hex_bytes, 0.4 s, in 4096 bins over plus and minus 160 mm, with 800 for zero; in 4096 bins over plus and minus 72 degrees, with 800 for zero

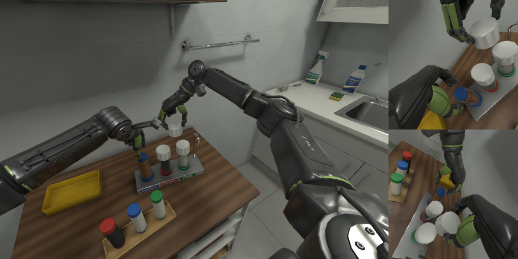R -78 364 524, 1 100 1, -98 1 -19, 51, tips 14 14 124, 24 79 125, 6 80 125, -10 43 56, -22 41 51. L -204 422 440, 0 100 -1, 16 -1 -99, 47, tips 15 -16 124, 24 -77 125, 7 -78 125, -10 -40 66, -21 -39 60. Base. Head -32 36. Camera 619, 0 59 80, 100 0 0

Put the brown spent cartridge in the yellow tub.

8008008008008008009FD8008008008008008008008008008008008008008008007DD7A095B800800800825800800800800800800800800800800800800800800800800800800800800
